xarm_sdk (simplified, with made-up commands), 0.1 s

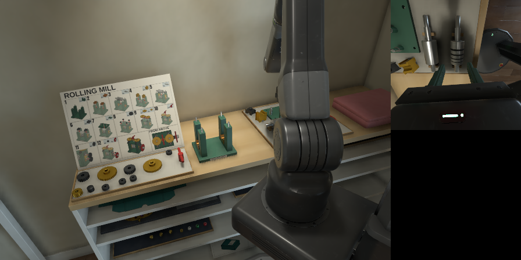R 270 -343 98, 0 0 -100, -91 41 0, 52. Camera -110 457 629, 63 -55 -55, -70 -71 -9
arm.set_servo_cartesian([269.9, -342.6, 97.8, 179.9, -0.1, -114.2])
arm.set_gripper_position(405)

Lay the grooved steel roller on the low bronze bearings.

arm.set_servo_cartesian([258.7, -356.1, 91.2, 179.9, 0.0, -119.2])
